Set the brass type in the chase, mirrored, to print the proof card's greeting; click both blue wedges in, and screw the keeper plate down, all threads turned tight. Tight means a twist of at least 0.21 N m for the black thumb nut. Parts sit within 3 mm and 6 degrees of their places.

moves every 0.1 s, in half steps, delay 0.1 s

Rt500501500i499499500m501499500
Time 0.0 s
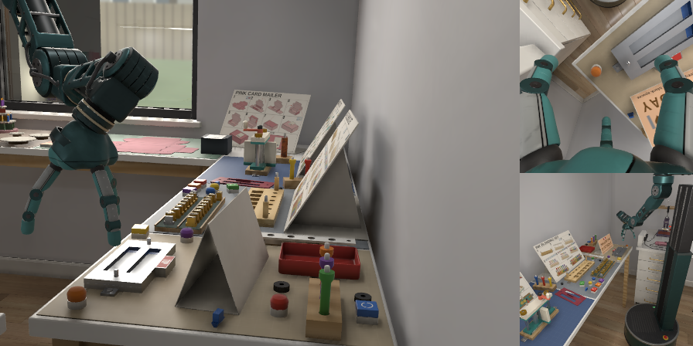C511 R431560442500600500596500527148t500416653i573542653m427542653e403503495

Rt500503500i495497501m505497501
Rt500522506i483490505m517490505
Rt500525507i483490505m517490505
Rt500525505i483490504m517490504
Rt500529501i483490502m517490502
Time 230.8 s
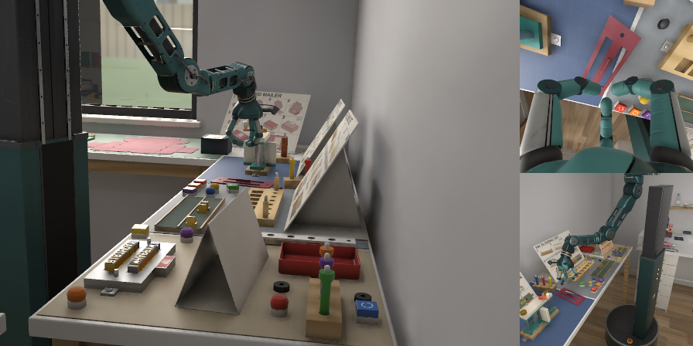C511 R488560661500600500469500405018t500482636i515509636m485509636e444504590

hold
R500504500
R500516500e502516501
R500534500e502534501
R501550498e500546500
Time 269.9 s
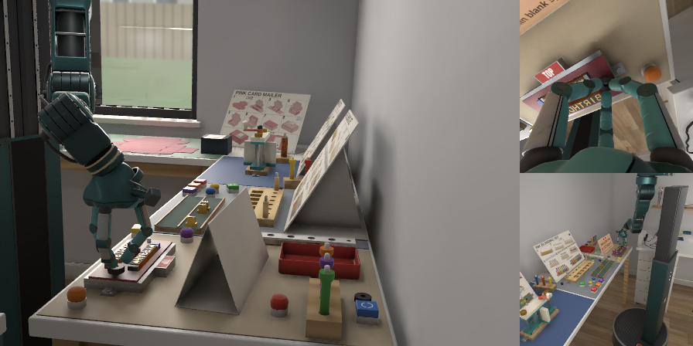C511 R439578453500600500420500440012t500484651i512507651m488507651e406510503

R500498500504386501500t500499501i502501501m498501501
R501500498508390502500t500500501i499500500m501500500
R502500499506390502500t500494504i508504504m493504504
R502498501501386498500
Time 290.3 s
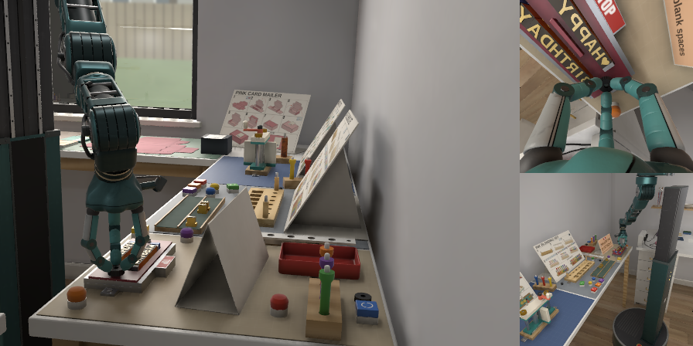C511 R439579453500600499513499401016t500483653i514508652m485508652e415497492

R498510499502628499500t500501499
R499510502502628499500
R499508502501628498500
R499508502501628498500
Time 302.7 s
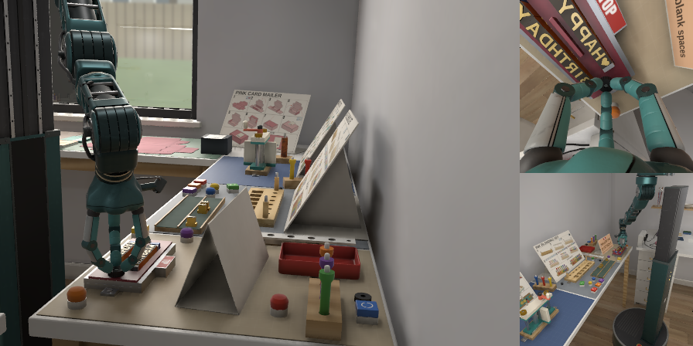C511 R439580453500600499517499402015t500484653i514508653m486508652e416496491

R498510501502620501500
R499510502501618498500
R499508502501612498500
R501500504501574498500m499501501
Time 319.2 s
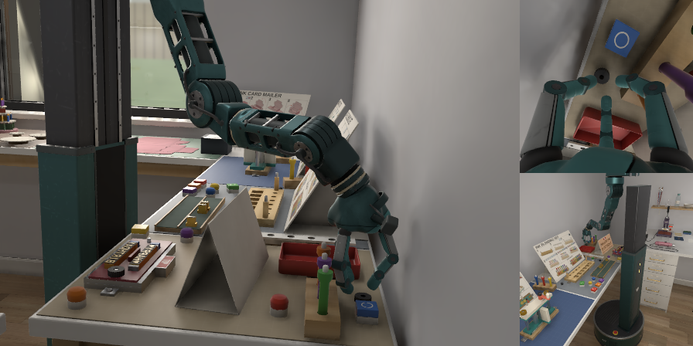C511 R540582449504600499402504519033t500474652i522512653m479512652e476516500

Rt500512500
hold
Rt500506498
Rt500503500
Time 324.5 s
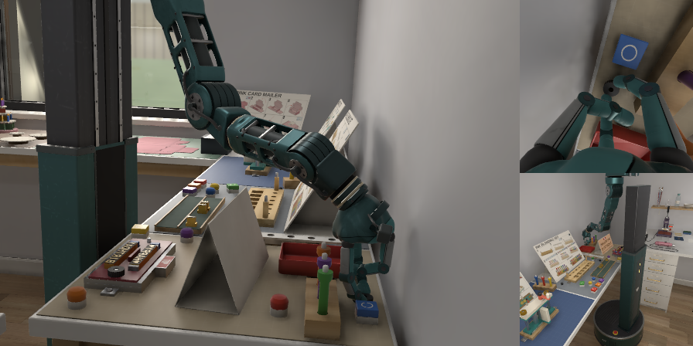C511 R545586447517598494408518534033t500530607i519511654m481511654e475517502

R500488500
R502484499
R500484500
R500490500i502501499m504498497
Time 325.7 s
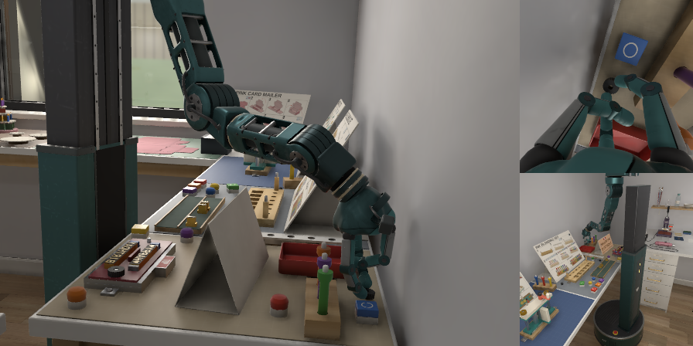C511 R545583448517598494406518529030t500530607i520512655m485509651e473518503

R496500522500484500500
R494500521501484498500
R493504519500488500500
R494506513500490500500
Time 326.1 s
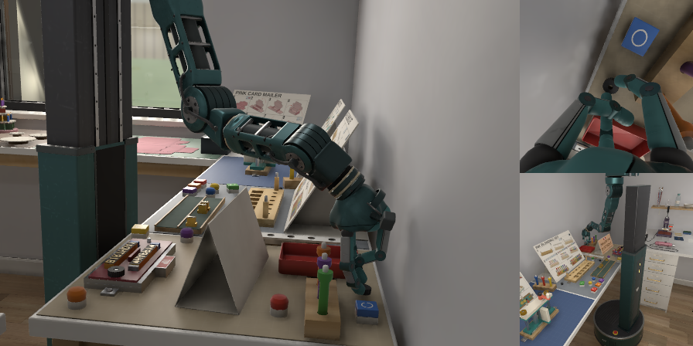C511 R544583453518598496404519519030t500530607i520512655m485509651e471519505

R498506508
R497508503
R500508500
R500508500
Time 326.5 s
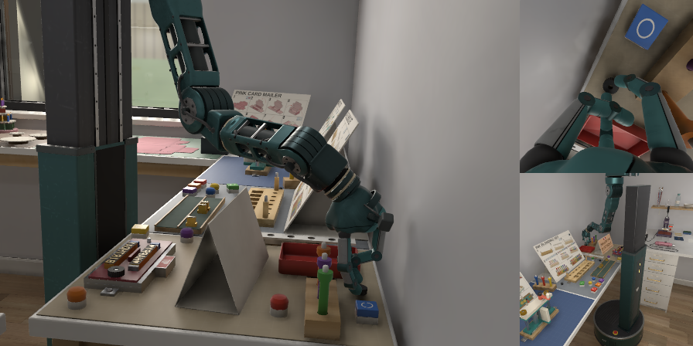C511 R544584454518598497403518516030t500530607i520512655m485509652e471519505

hold
R500502500
hold
hold
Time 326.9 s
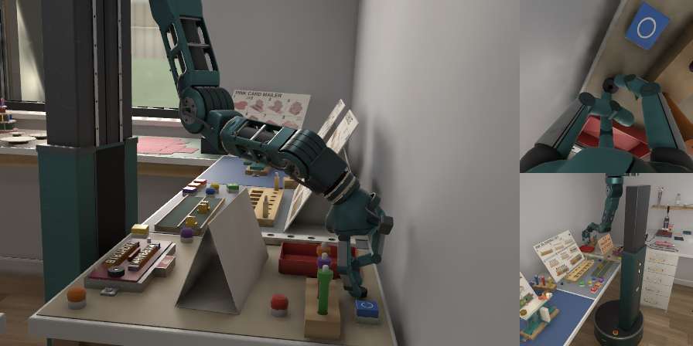C511 R544585454518598497403518516030t500530607i520512655m485509651e471519505

Ri509505500m492504499
Rm493504499
Ri508505499m493504498
Rm495503501
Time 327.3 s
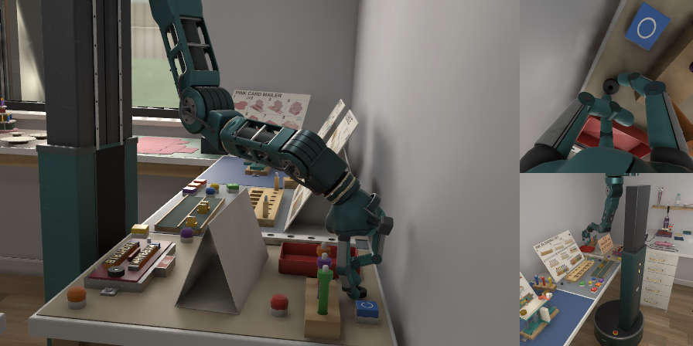C511 R544585454518598497403518516040t500530607i528516655m479512650e471519505

Ri500500499m498501502
Ri499499499
Rm501499501
hold
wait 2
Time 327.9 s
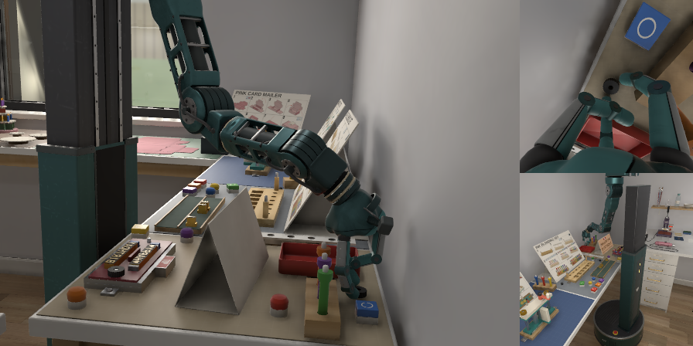C511 R544585454518598497403518516042t500530607i527516653m478513652e471519505

R502480501
R502458501500498500500
R498438501501496502500
R491428504500492506500
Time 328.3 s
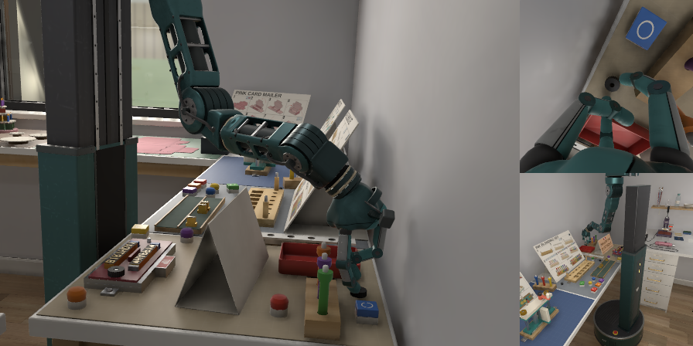C511 R544580454518598497403518515041t500530607i527516653m478513652e471519506

R480420505502486509500
R469416506501480513500
R461416506500476515500
R461416506498472514500
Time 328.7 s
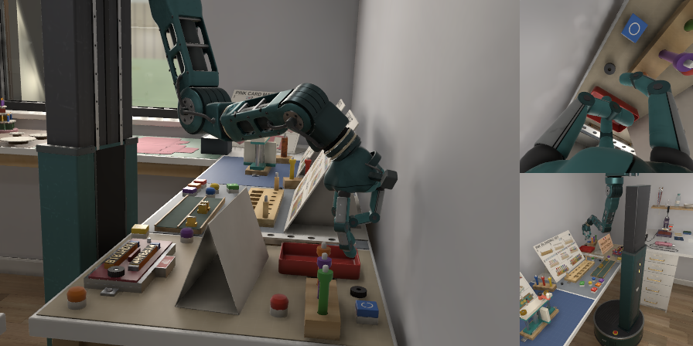C511 R539563455512599499401512504041t500530607i527516653m478513652e471519504

R463424506494460509500
R465434507488444505500
R474456505480426499500
R484480504473416493500
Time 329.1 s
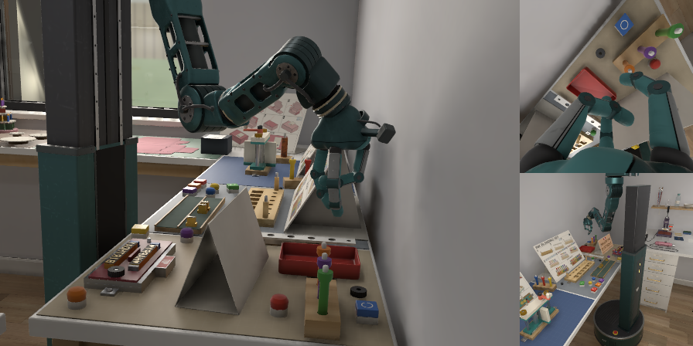C511 R531548457508600494404506472041t500530607i527516653m478513652e471518501

R493500504466414489500
R497508503458418486500
R499512502454424485500
R499512502449426488500
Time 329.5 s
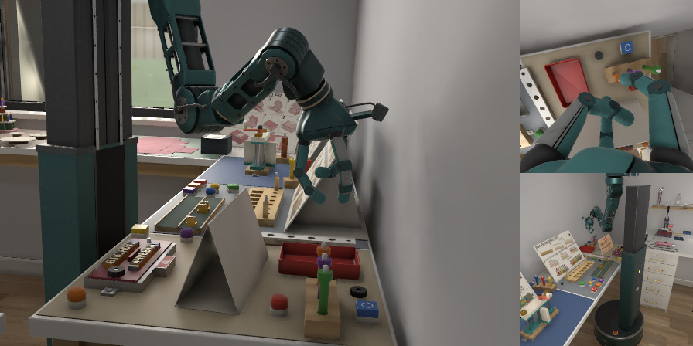C511 R530548457525594477437498422041t500530607i527516653m478513652e467520505

R499512502448430494500
R501512502447434498500
R502512501451442503500
R502512501454448508500
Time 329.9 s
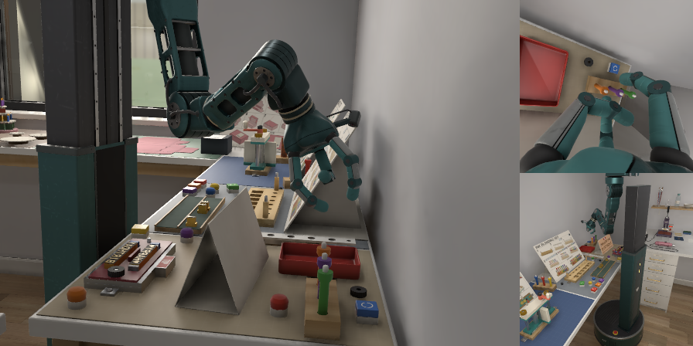C511 R531550457544581461479467408041t500530607i527516653m478513652e463523511

R502510501456452511500
R500508500459454514500
R500508500462458517500
R502508501466460520500
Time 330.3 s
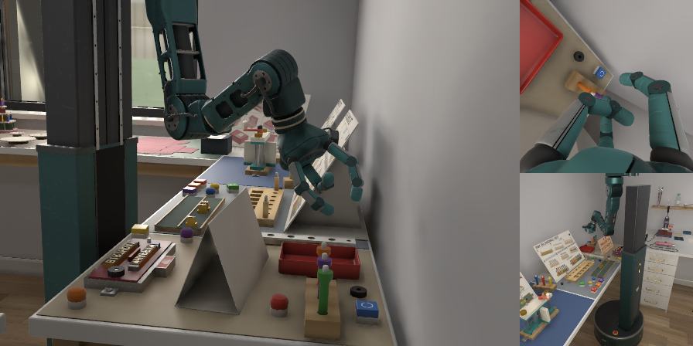C511 R531552456552572455513441421041t500530607i527516653m478513652e462524514

R502508501468462520500
R502508501469464521500
R502508501471464523500
R500508500472464528500
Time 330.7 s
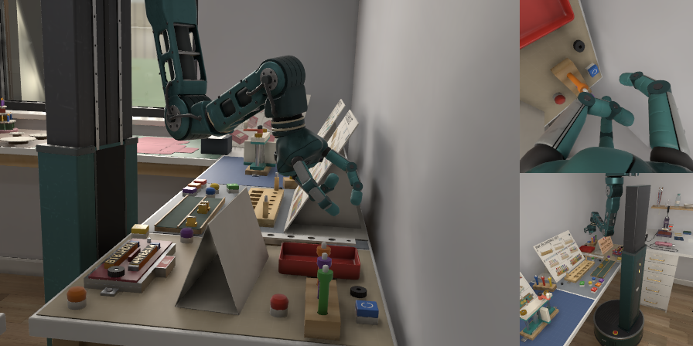C511 R531553456555569453541429443041t500530607i527516653m478513652e462524516

R502508501473462530500
R502508499473462530500
R502508499475458532500
R502508499477454539500
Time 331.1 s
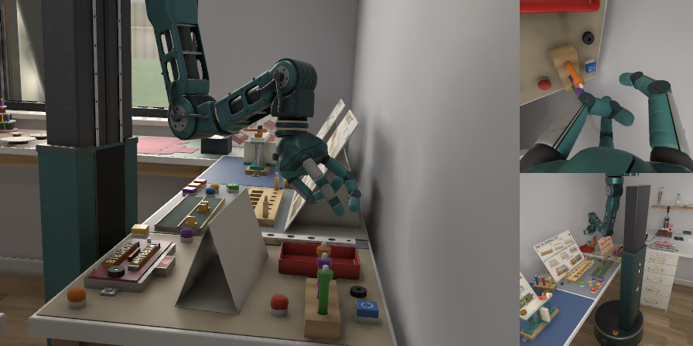C511 R531555456553571454568432472041t500530607i527516653m478513652e465524517

R502506499480452542500
R502508499482448545500
R504510499485442548500
R505510497488438551500
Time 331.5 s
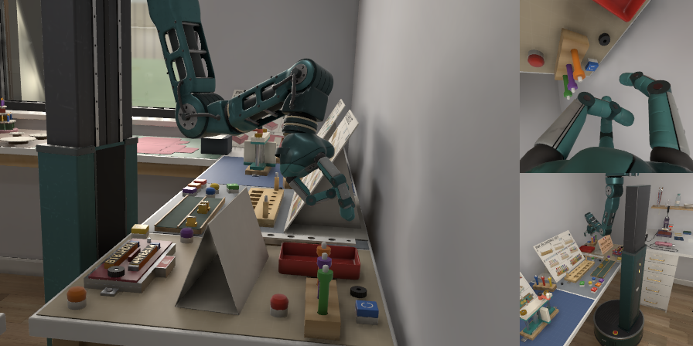C511 R532557456545581461589455510041t500530607i527516653m478513652e470522515

R505508497494434552500
R505510497500430554500
R507512498506428554500
R509512498511424551500
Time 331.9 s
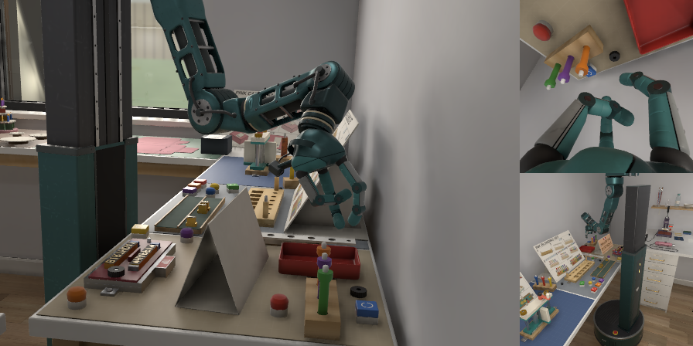C511 R532560456527594477583489554041t500530607i527516653m478513652e478518512

R511514497511418542500
R515518498511414534500
R521528498508412525500
R528538497505412518500
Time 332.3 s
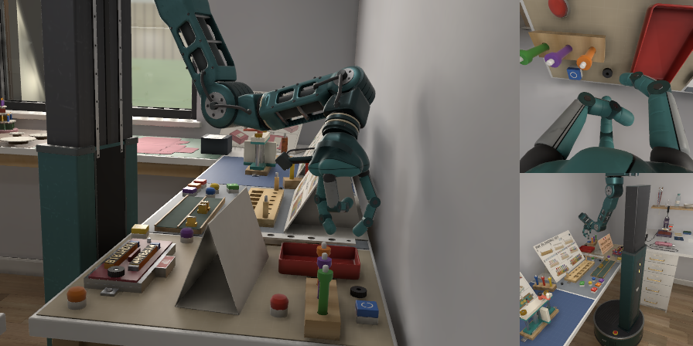C511 R535563456506600495540502592041t500530607i527516653m478513652e482515509

R530550496501424511500
R529556493498442506500
R524558494498460501500
R518552495497474497500
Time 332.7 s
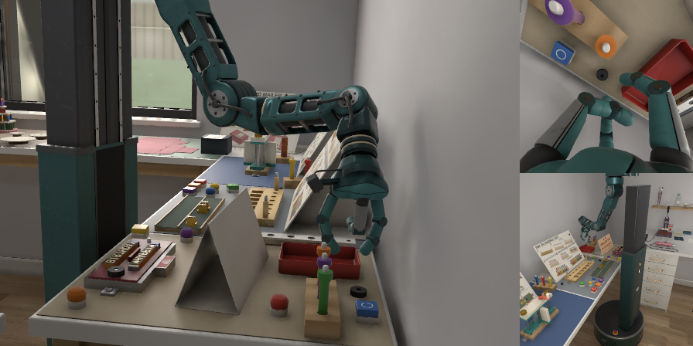C511 R540574455499600498491502600041t500530607i527516653m478513652e483515508

R509540498
R502528501499496498500
R500514500
hold
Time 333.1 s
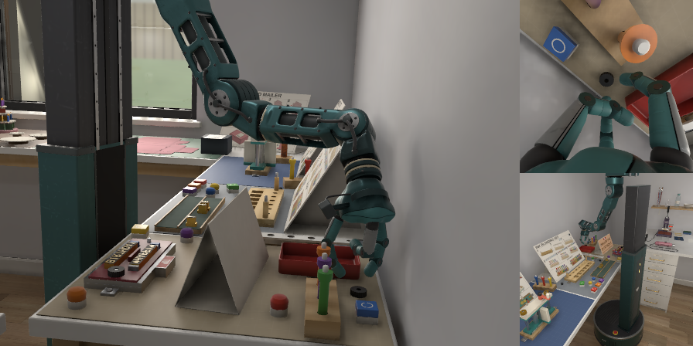C511 R542581454500600497483503598041t500530607i527516653m478513652e483515508

hold
hold
Rt500496511i495497500
Rt500485525i495497499
Rt500484525
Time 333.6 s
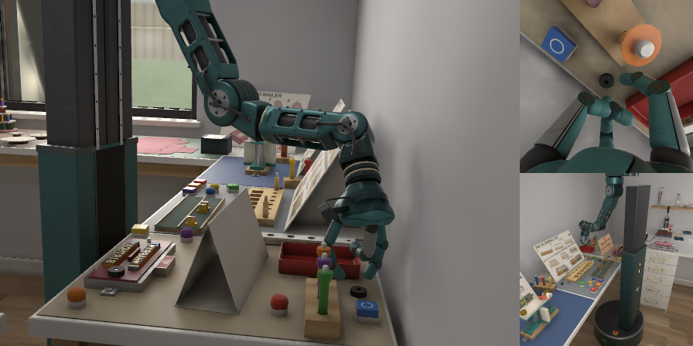C511 R542582454501600496483504598038t500528613i525515653m478513652e483515508

Rt500485517
Rt500485511
Rt500485509
Rt500486507
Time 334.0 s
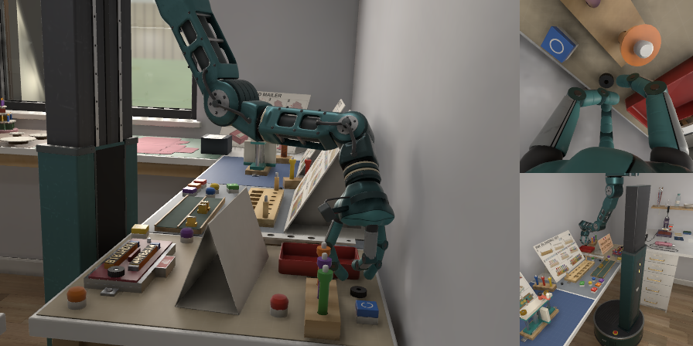C511 R542582454501600496483504598023t500508637i523513652m478513652e483515508

Rt500490502
Rt500490502
Rt500490501
Rt500488503
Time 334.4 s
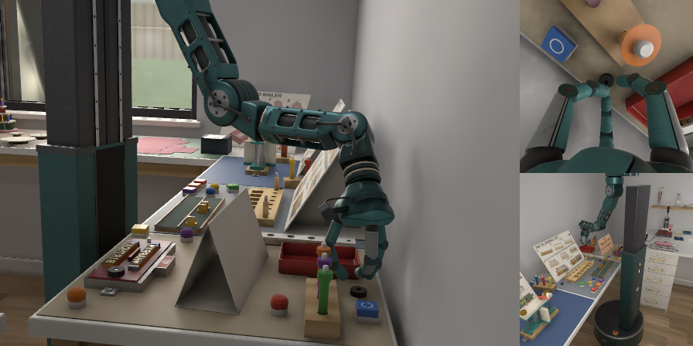C511 R542582454501600496483504598022t500493642i523513652m478513652e483515508

Rt500487507
Rt500487509i499499500m501500500
Rt500494506i494496498m506497498
Rt500495503i499499500m501500500
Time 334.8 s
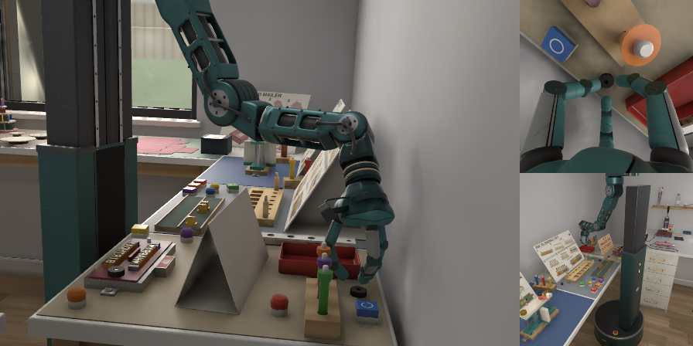C511 R542582454501600496483504598032t500477650i522513652m478513652e483515508

Rt500502500i494497498m506497498
Rt500499501i502501501m498501501
Rt500499501
hold
R500502500t500497500i503502501m496502501
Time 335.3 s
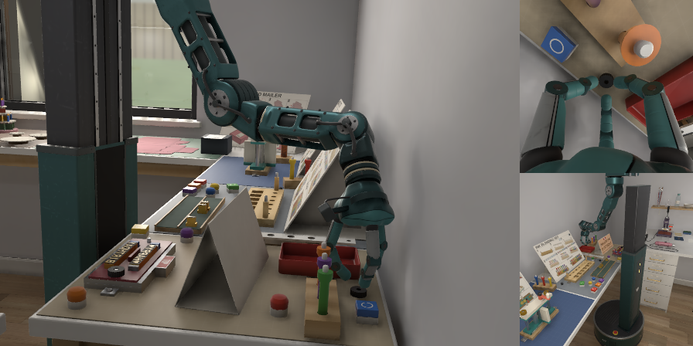C511 R542582454501600496483504598030t500476652i520512652m480512652e483515508

R500508500
R502514501500498500500i502501500
R502516501
R501518498
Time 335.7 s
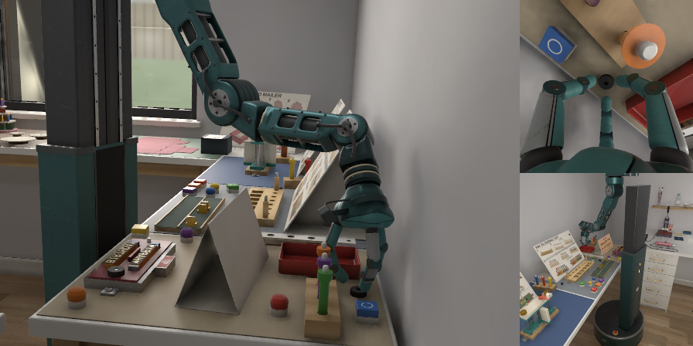C511 R542583454501600496482504598036t500473652i523513652m477513652e484515508

R500518500
R500516500
hold
R500504500
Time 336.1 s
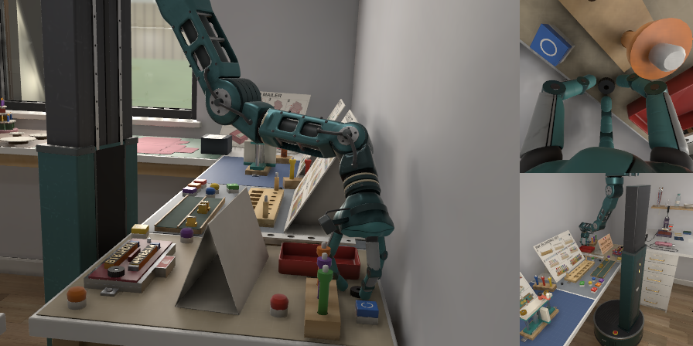C511 R542587454501600497482504598037t500473652i523513652m477513652e484514507

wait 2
Rt500502500i498499500m502499500
Rt500504500i496498500m504498500
Rt500504500
Rt500504500i496498500m504498500
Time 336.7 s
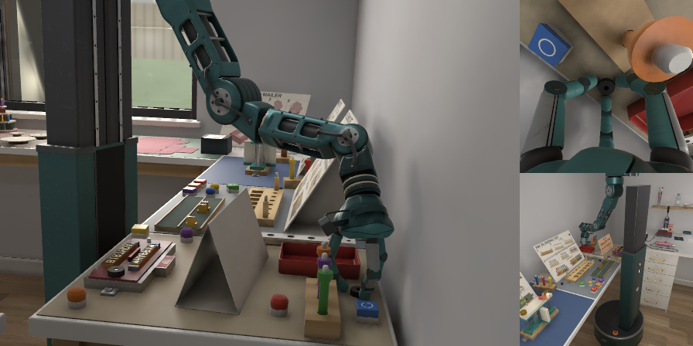C511 R542587454501600497482504598031t500476652i520512652m479512652e484514507

Rt500504500i496498500m504498500
Rt500504500i496498500m504498500
Rt500504500i496498500m504497500
Rt500501499i499499499m502499499
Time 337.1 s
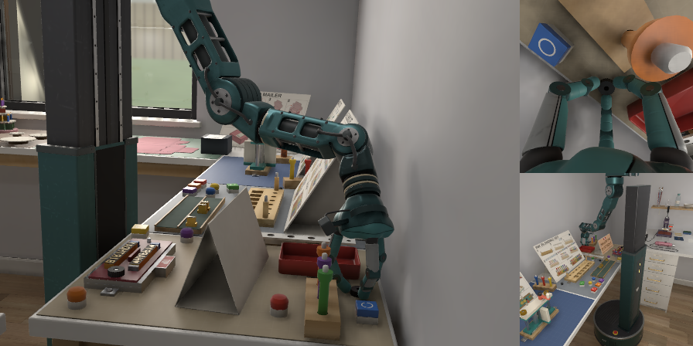C511 R542587454501600496482504598025t500480653i518510653m481511653e484514507

Rt500506497i491495495m509495495
Rt500512494i484491491m516491491
Rt500516492i480488488m520488488
Rt500515493i481489489m519489489
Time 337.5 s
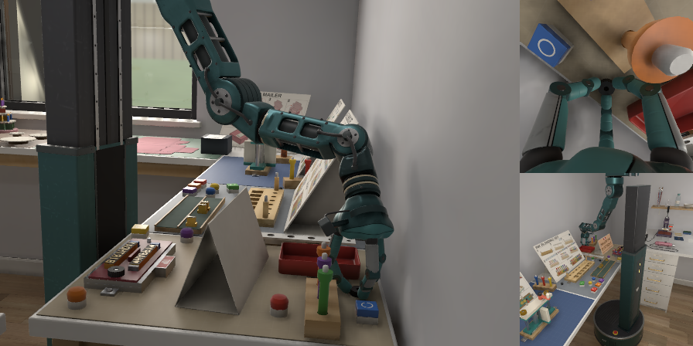C511 R542587454501600496482504598021t500481652i517510652m483510652e484514507

hold
hold
R500482500500502500500
R498462501500504500500
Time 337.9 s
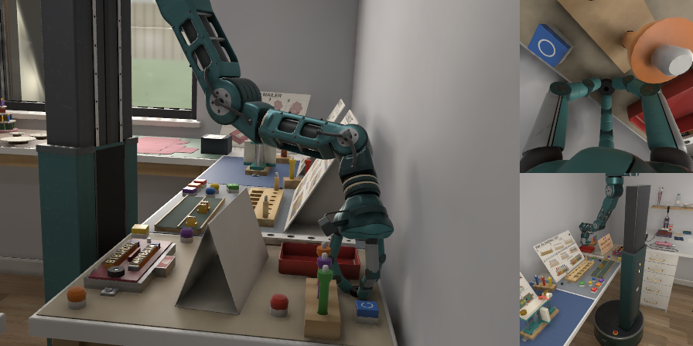C511 R542586454501600496482504598021t500481651i516509651m483510651e484514507

R494430509502510501500
R487408517504518501500
R486388521504522501500t500505498i491495496m509495496
R484382522504524501500t500492505i508505506m492505506
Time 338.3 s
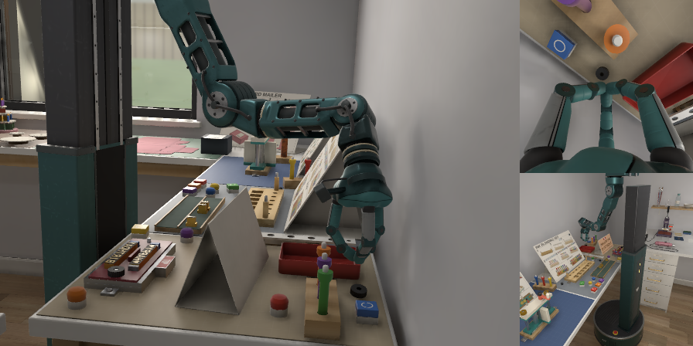C511 R540568457501600498493502600000t500492647i506503646m494504646e482516510

R487404517504520501500t500495505i506503506m494503506
R494452509t500497504i504502505m496502505
R499488502501504502500t500502502i499500502m501500502
Rt500504501i497498501m503498501
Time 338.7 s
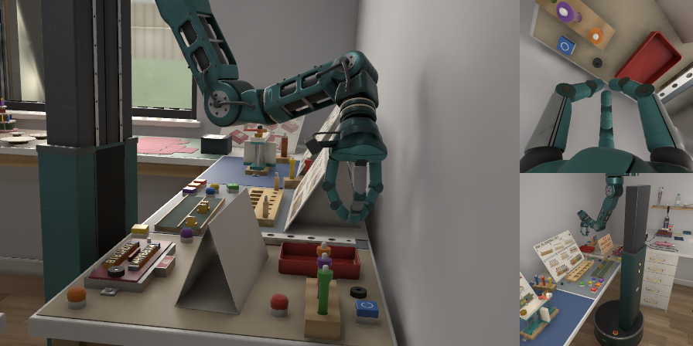C511 R538556459500600499502501600009t500487652i511506653m489507653e483515509

Rt500505500i496497500m504497500
Rt500506500i495497500m505497500
R501504498500498500500t500496500i503502500m497502500
R504520493500494500500t500489500i509505500m491505500
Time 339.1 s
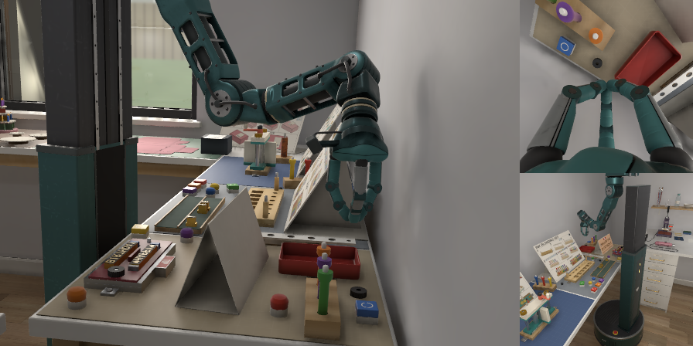C511 R539556459500600499502501600002t500491653i508505653m492505653e484515509

R508540488500490500500t500486499i514508499m486508499
R511556482500484500500t500487500i512507500m488507500
R512566480502482501500
R511566482502484499500
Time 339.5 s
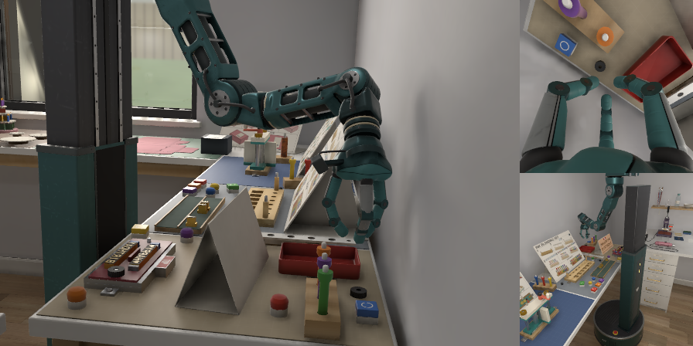C511 R541567456499600500492500600032t500475653i521512653m479512653e484515508

R508562486501488498500
R505558491
R503550497498496499500
R502538499
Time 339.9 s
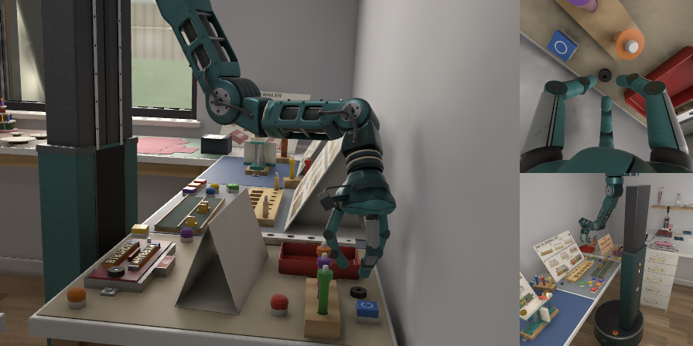C511 R542579454499600500486500599035t500474653i522513653m477513653e484514506

R502524501
R500512500
hold
hold
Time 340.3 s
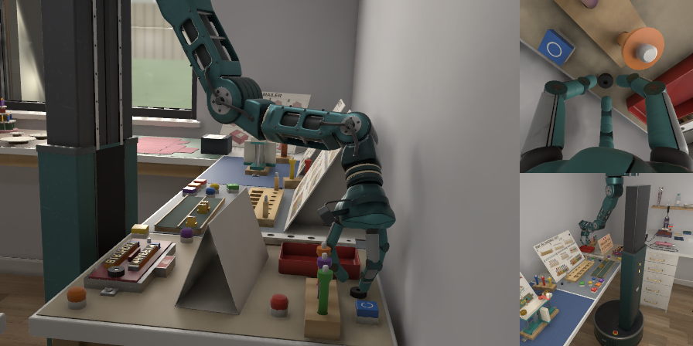C511 R542582454500600500486500599035t500474653i522513653m477513653e485513506

hold
hold
R501512498
R501524498
R501526498
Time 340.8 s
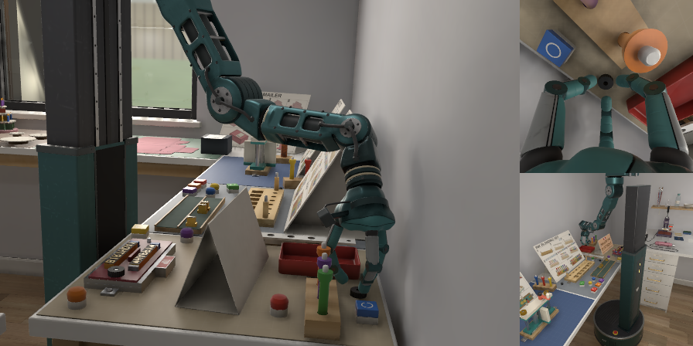C511 R542585453500600500486500599035t500474653i522513653m477513653e485513506

R500520500
R500512500
hold
hold
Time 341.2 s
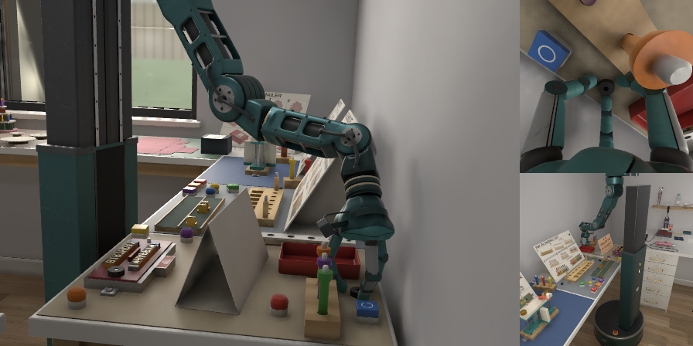C511 R542587453500600500486500599035t500474653i523513653m477513653e486512505

Rt500504500i497498500m503498500
Rt500506500i495497500m505497500
Rt500506500
Rt500506500i495497500m505497500
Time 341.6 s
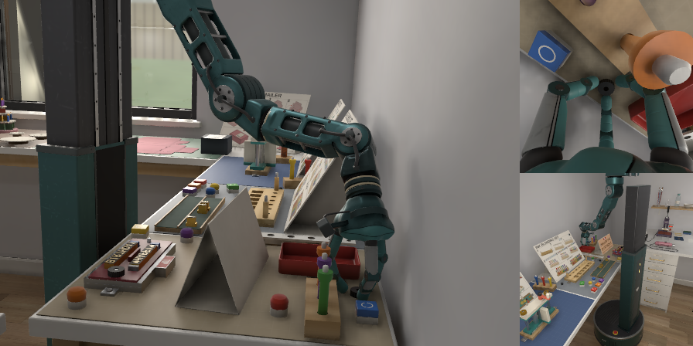C511 R542587453500600500486500599027t500479653i520512653m481511653e486512505

Rt500506500i495497500m502499500
Rt500501499i495497499m500500499
Rt500505497i495497497m506497497
Rt500511495i487493493m515492493
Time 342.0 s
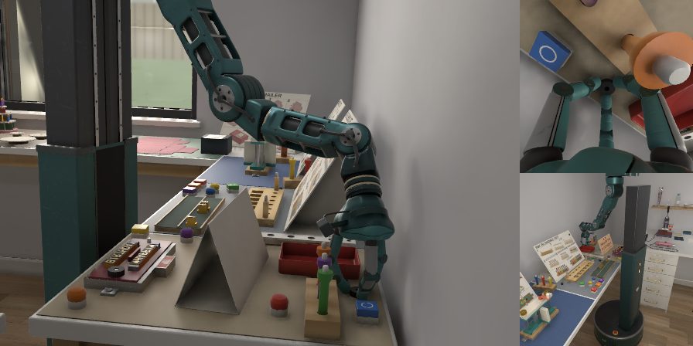C511 R542587453500600500486500599024t500481653i517510653m481511653e486512505

Rt500517492i481489489m521488489
Rt500518492i480489489m522487488
Ri480489488m521488488
hold
hold
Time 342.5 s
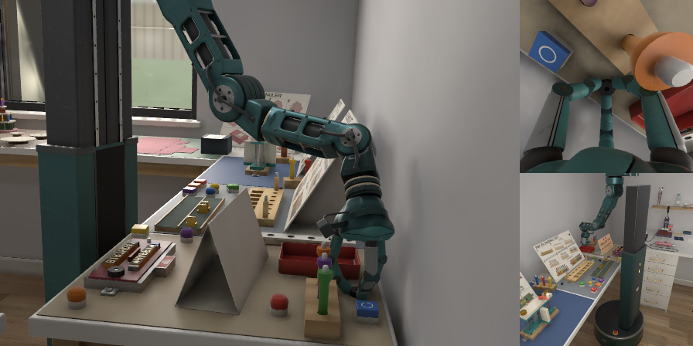C511 R542587453500600499486500599021t500482652i517510652m483510652e486513505

R499484502
R497464503502502501500
R495430509501508498500
R489406518500516500500
